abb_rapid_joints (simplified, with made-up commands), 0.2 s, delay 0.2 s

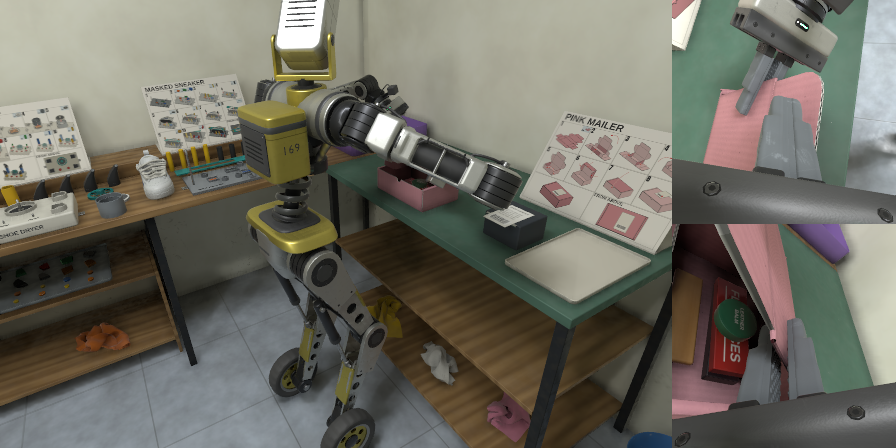R joints 52 60 -82 116 91 -4 -88, 443 -71 134, 48 83 -29, 58 -4 82, 7. L joints 69 37 -67 127 70 -62 -17, 373 -33 232, 23 -69 -68, -91 8 -40, 0. Torso joints 418. Base. Camera -533 -935 642, 49 72 -48, 81 -59 -6
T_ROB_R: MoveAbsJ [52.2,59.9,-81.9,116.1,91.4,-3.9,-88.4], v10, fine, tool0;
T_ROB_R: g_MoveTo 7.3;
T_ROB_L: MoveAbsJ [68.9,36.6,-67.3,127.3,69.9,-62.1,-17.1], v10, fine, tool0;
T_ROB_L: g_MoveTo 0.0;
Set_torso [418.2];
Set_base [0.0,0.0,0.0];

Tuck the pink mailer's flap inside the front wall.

T_ROB_R: MoveAbsJ [52.0,59.9,-81.7,116.0,92.1,-3.9,-88.8], v20, fine, tool0;
T_ROB_R: g_MoveTo 0.0;
T_ROB_L: MoveAbsJ [64.7,31.1,-73.1,126.8,60.4,-63.0,-9.8], v150, fine, tool0;
